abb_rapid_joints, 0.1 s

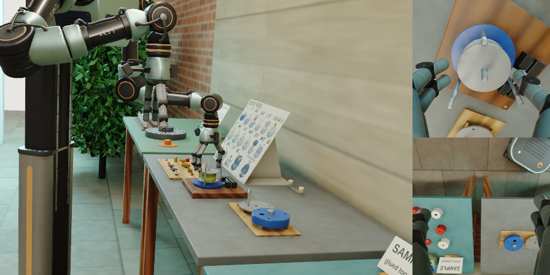R joints 0 54 125 59 -108 -91, 384 -370 349, 3 0 -100, -50 87 -1, 126, tips 0 -75 146, 12 74 147, -12 74 147. L joints -6 7 96 7 -90 -128, 387 275 97, 1 0 -100, 62 78 1, 81, tips 0 50 146, 12 -48 147, -12 -48 147. Torso joints 930. Base. Camera 737 -1466 519, -20 96 -18, 97 22 7
T_ROB_R: MoveAbsJ [0.1,54.1,125.2,58.7,-108.4,-90.6], vmax, fine, tool0;
T_ROB_R: g_MoveTo 126.1;
T_ROB_R: Set_thumb [0.0,-74.9,145.6];
T_ROB_R: Set_index [11.5,73.7,146.7];
T_ROB_R: Set_middle [-11.5,73.7,146.7];
T_ROB_L: MoveAbsJ [-6.0,6.9,96.4,6.7,-89.6,-127.7], vmax, fine, tool0;
T_ROB_L: g_MoveTo 80.9;
T_ROB_L: Set_thumb [0.0,49.8,145.5];
T_ROB_L: Set_index [11.5,-48.3,146.5];
T_ROB_L: Set_middle [-11.5,-48.1,146.9];
Set_torso [930.0];
Set_base [0.0,0.0,0.0];

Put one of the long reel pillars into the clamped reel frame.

T_ROB_R: MoveAbsJ [0.1,54.1,125.2,58.7,-108.4,-90.5], vmax, fine, tool0;
T_ROB_R: Set_index [11.5,73.6,146.8];
T_ROB_R: Set_middle [-11.5,73.6,146.8];
T_ROB_L: MoveAbsJ [-6.7,9.5,103.6,9.3,-96.1,-126.2], vmax, fine, tool0;
T_ROB_L: g_MoveTo 78.3;
T_ROB_L: Set_thumb [0.0,47.3,145.5];
T_ROB_L: Set_index [11.5,-46.3,146.5];
T_ROB_L: Set_middle [-11.5,-46.1,146.9];
Set_base [0.1,0.0,0.0];
